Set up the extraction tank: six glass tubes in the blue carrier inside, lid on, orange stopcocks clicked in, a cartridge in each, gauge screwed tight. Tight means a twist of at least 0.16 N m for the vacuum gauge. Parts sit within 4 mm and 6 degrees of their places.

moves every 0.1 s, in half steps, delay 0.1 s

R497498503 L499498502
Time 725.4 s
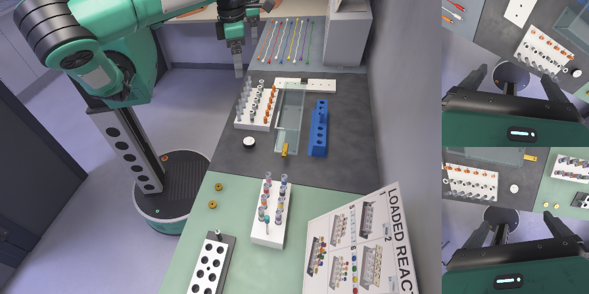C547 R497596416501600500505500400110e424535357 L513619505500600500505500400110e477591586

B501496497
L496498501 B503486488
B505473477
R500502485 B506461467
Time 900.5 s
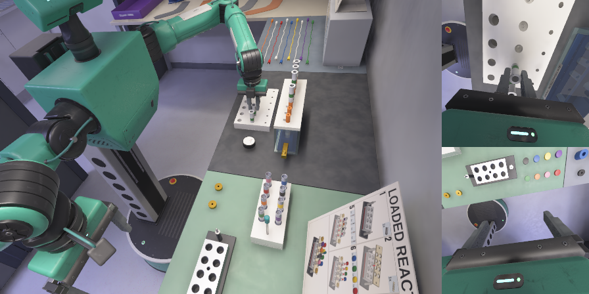C547 R433609287500600500472501404110e349589268 L508671454500600500596500472021e488601545

L498496501
L498482501
L498464501
L500436500
L502414496e503462493
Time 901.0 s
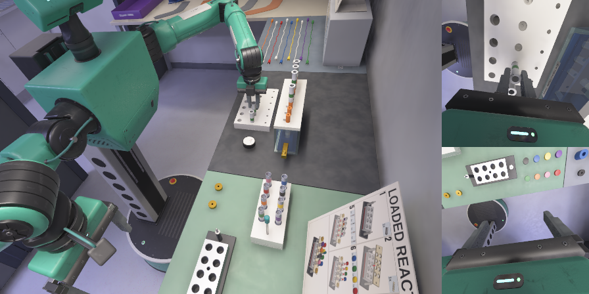C547 R433609287500600500472500404110e349589268 L508665454500600499596499472021e488598546

L512404485e511456481
L522406471e520458468
L533416456
L543426445
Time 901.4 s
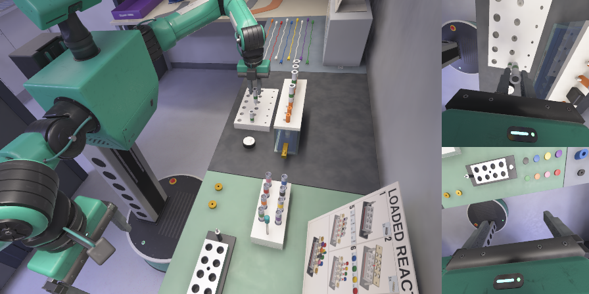C547 R433609287500600500472500404110e349589268 L511647451501600499596499472021e490591542

L546432439
L546436436
L549436436
L549438436
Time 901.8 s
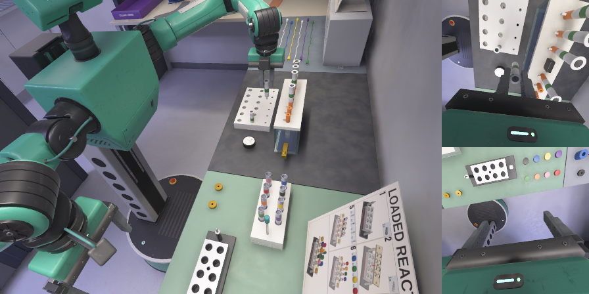C547 R433609287500600500472500404110e349589268 L521631437500600500596500472021e498584528

L547440438
L544450440e519472423
L537482451500502500500e514484438
L527512465
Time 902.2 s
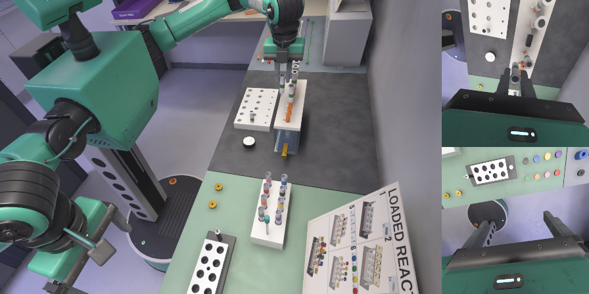C547 R433609287500600500472500404110e349589268 L533618421500600500596500471021e503577507

L515530483499500498500
L505532497
L499520503
hold
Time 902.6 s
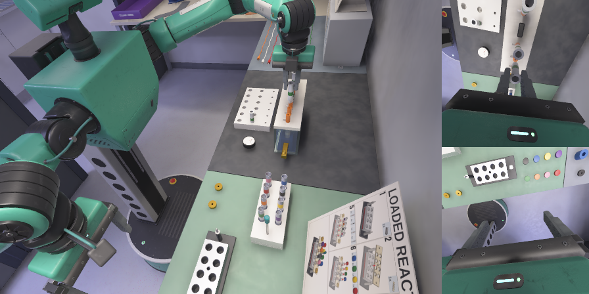C547 R433609287500600500472501404110e349589268 L536624417500600500596500471021e504579505

hold
L498508501
L499516503
L498518504
